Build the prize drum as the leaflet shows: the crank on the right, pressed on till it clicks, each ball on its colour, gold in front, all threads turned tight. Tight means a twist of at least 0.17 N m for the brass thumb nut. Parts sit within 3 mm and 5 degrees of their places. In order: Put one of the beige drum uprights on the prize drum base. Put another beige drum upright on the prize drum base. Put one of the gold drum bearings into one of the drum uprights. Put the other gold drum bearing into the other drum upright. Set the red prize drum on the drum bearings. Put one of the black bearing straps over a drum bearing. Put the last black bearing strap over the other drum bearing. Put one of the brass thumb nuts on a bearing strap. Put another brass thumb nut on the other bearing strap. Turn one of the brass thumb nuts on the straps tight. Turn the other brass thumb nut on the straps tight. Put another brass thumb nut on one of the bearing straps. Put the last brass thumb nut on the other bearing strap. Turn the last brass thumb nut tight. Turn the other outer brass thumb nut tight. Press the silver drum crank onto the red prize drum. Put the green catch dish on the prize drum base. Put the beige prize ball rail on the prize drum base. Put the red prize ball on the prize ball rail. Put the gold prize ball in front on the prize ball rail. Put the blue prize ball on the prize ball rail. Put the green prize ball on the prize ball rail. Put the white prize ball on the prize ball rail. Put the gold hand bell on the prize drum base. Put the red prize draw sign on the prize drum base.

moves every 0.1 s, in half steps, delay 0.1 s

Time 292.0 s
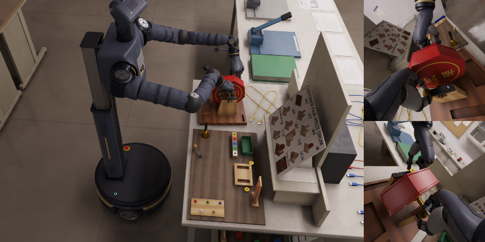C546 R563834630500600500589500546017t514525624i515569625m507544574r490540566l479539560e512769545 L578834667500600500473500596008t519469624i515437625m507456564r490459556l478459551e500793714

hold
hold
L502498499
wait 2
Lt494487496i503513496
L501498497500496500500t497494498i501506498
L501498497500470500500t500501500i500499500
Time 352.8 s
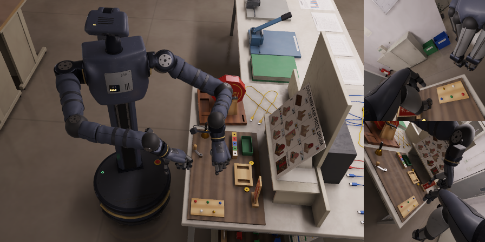C546 R497803478506598483594500534078t515500624i524593625m506593625r490540566l479539560e396757495 L539811485500600499476501597019t515477624i515428625m506456574r490459565l479461559e553786584

L527522516502464499500t500501500i500499500m500499500r500500501l500500501
L526522514500464500500l500500501
L526520514500466500500m500500502
L527524516502466499500
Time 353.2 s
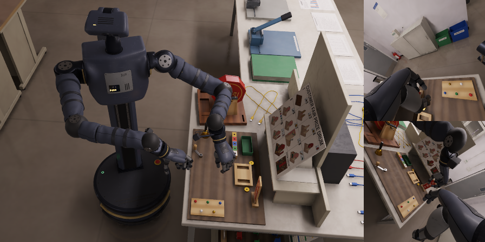C546 R497803478506598483594500534078t515500624i524593625m506593625r490540566l479539560e396757495 L546816488500600499450500587013t515473623i516433624m506456573r490459566l479461560e552788586

L529530515499464498500
L528534513499464498500
L531540514502464499500
L533544513502464499500
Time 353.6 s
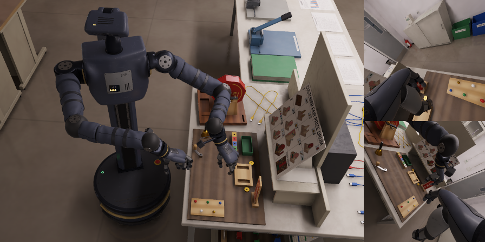C546 R497803478506598483594500534078t515500624i524593625m506593625r490540566l479539560e396757495 L552822492500600499429501570022t515479624i515428625m506457574r490459566l479461560e551791587

L533546513500464500500
L533546513500464500500
L533546513500464500500
L533546513500464500500
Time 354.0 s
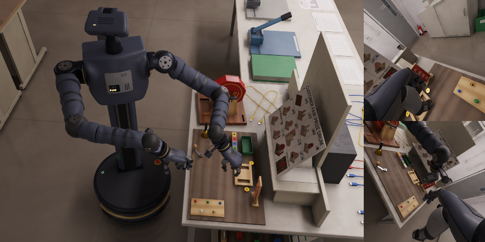C546 R497803478506598483594500534078t515500624i524593625m506593625r490540566l479539560e396757495 L560832495500600500412500548022t515479624i515428625m506457574r490459566l479461560e549795587

L536548512501464497500e490514491
L540550511502466499500
L550552507500466500500
L557554504499464498500
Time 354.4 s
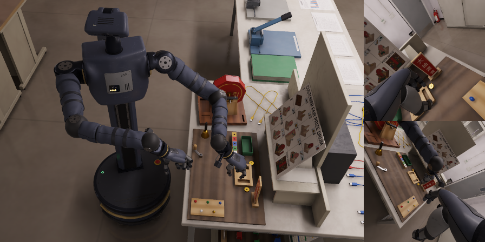C546 R497803478506598482594500534078t515500624i524593625m506593625r490540566l479539560e396757495 L568843498500600500403500523022t515479624i515428625m506457574r490459566l479461560e546798584

L561554503499466498500
L558550500500470500500
L545538500500476500500
L530524500499484498500
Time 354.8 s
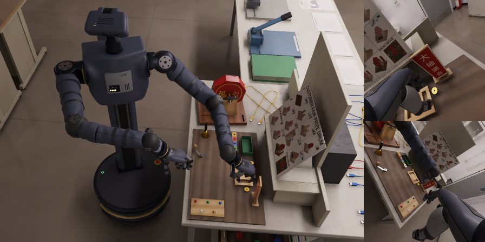C546 R497803478506598482594500534078t515500624i524593625m506593625r490540566l479539560e396757495 L581855498500600500400500497022t515479624i515428625m506457574r490459566l479461560e542802578

L515510499
hold
hold
hold
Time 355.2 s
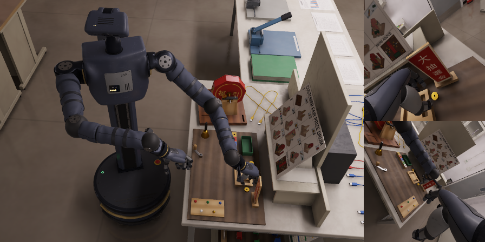C546 R497803478506598482594500534078t515500624i524593625m506593625r490540566l479539560e396757495 L585858498500600500401500490022t515479624i515428625m506457574r490459566l479461560e540802574

hold
L500510500
L500522500
L500536500
L500546500
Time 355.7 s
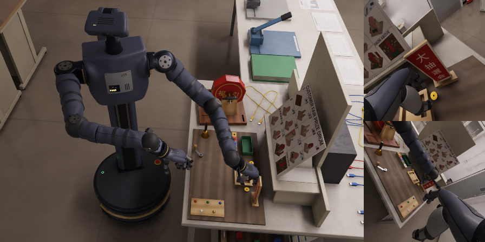C546 R497803478506598483594500534078t515500624i524593625m506593625r490540566l479539560e396757495 L585861498500600500401500490022t515479624i515428625m506457574r490459566l479461560e540803574

L500546500
L500538500
L500524500
L500512500
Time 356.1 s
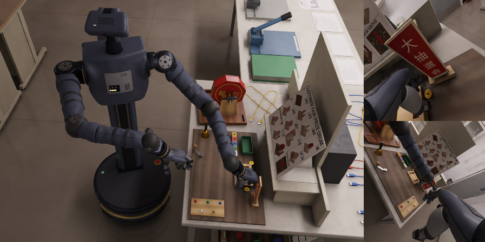C546 R497803478506598483594500534078t515500624i524593625m506593625r490540566l479539560e396757495 L585870498500600500400500490022t515479624i515428625m506457574r490459566l479461560e537805572

hold
hold
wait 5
Lt500495500i500504500
hold
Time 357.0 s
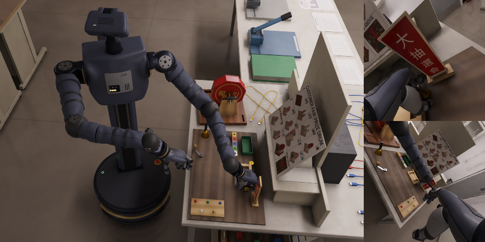C546 R497803478506598483594500534078t515500624i524593625m506593625r490540566l479539560e396757495 L585872498500600500400500490022t515479624i515428625m506457574r490459566l479461560e536806571

Lt500495500i500504500
Lt500496500i500504500
Lt500496500i500504500
Lt500496500i500504500
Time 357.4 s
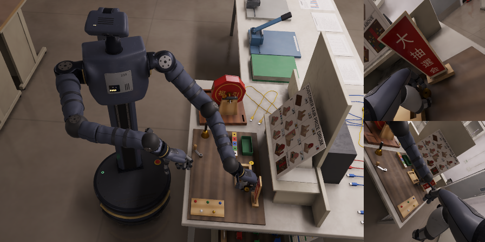C546 R497803478506598483594500534078t515500624i524593625m506593625r490540566l479539560e396757495 L585872498500600500400500490014t515474624i516432625m506457574r490459566l479461560e536806572

Lt500496500i500504500
Lt500501500i499500500
Lt500497499i500504499r500500499l500500499
Lt501492498i501509498m500500497r500500497l500500497
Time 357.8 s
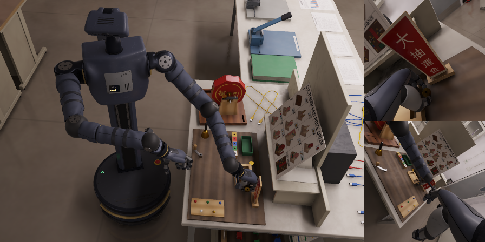C546 R497803478506598483594500534078t515500624i524593625m506593625r490540566l479539560e396757495 L585872498500600500401500490011t515472625i515434626m506457574r490459566l479461560e536806572

Lt501490497i502510497l501500497
Lt501490497m500500497r500500497
Li501509497m500500497r500500497l501499497
Lm500500497
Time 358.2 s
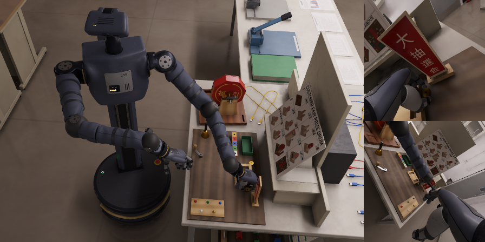C546 R497803478506598483594500534078t515500624i524593625m506593625r490540566l479539560e396757495 L585872498500600500401500490009t515470624i516436625m506457571r490459563l479461557e536806572

Lm500500497r500500497
L497496499i501509498m500500497r500500497l500500498
L497490499
L500476500m500500497r500499497l500500498
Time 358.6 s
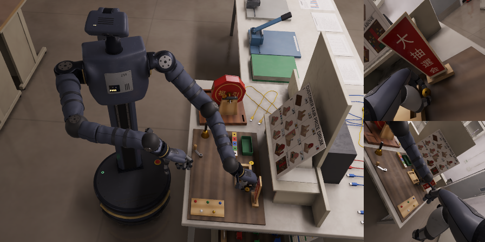C546 R497803478506598483594500534078t515500624i524593625m506593625r490540566l479539560e396757495 L585871498500600500400500490009t515470624i515436625m506456567r490460559l479460553e536806572

L501458502
L492438501500506500500e525480521
L478426504500512500500m500499498r500499499l500499499
L463424505501520502500
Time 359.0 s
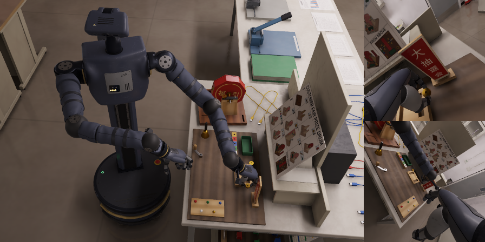C546 R497803478506598483594500534078t515500624i524593625m506593625r490540566l479539560e396757495 L584861498501600500400501493009t515470624i515436625m506456565r490459557l479460552e539803574

L449430506501528502500
L439434508500534500500m500499499r499499499l500499499
L435436509500536500500
L435436509501536502500
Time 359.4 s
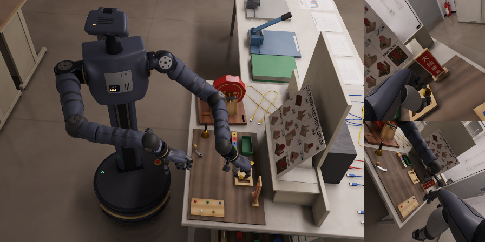C546 R497803478506598483594500534078t515500624i524593625m506593625r490540566l479539560e396757495 L572845499501600499401501515009t515470624i515436625m506455563r490458556l478458551e545800584

L435438509501536502500
L434438507501536502500e521472522
L434436507501536502500e520470518
L434436507501536502500e516474513
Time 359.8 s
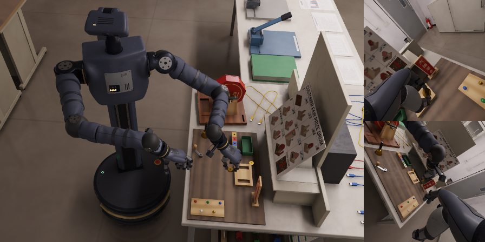C546 R497803478506598483594500534078t515500624i524593625m506593625r490540566l479539560e396757495 L558832501500600500409500541010t515470624i515436625m506455562r489457556l478458551e550795590

L435436509500536500500e514476510
L435436509500536500500
L436436507501536502500
L434436507501536502500
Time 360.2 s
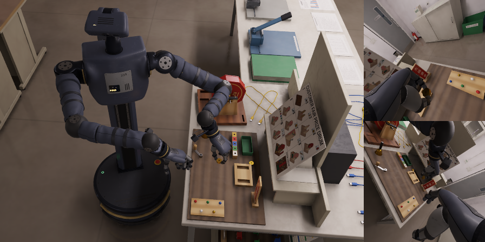C546 R497803478506598483594500534078t515500624i524593625m506593625r490540566l479539560e396757495 L543818503500600500423501564010t515470624i515436625m506455562r489457556l478458551e553789593

L434436507501536502500
L436436507500536500500
L434436507500536500500
L437440508501534502500
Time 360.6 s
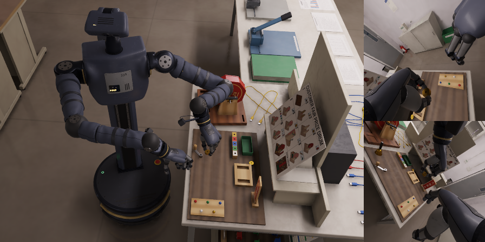C546 R497803478506598483594500534078t515500624i524593625m506593625r490540566l479539560e396757495 L529804505501600500444501583010t515470624i515436625m506455562r489457556l478458551e554786590

L441444507501532502500
L451452505500528500500
L465466504500520500500
L482480503501512502500
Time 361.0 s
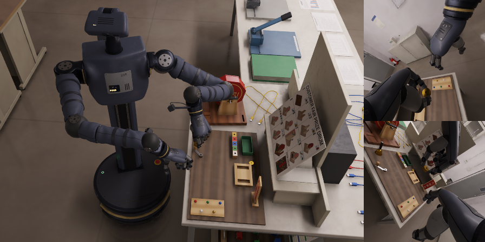C546 R497803478506598483594500534078t515500624i524593625m506593625r490540566l479539560e396757495 L516792506501600500465501594010t515470624i515436625m506455562r489457556l478458551e553784582

L494492500
hold
L500500500
hold
Lt500491498i502510497 B503500500
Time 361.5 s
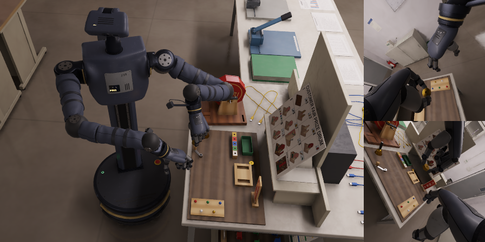C546 R497803478506598483594500534078t515500624i524593625m506593625r490540566l479539560e396757495 L516791506500600500467500594009t515470624i515436625m506455562r489457556l478458551e553784582

B509500500
B513500499
B509500499
B503500503
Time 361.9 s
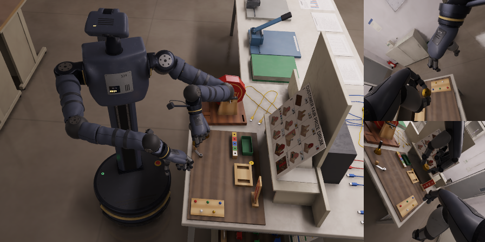C546 R498803475506598482594500534078t515500624i524593625m506593625r490540566l479539560e397757492 L516790504500600500467500594010t514470624i516437625m506455562r489457556l478458551e554784579

B499500512
B499500523
B498500533
R506502500 L504502500 B498500542
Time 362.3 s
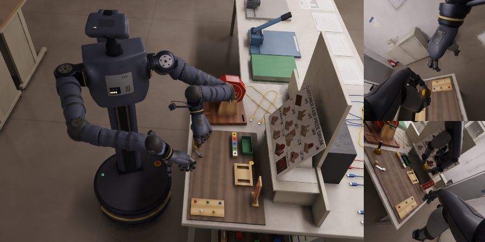C546 R501803477507598483593500537078t515500624i524593625m506593625r490540566l479539560e400757491 L519790506500600500464500593010t514470624i516437625m506455562r489457556l478458551e555784582

B498500550
Lt503490498 B498500557
B498500563
L500498504 B497500569
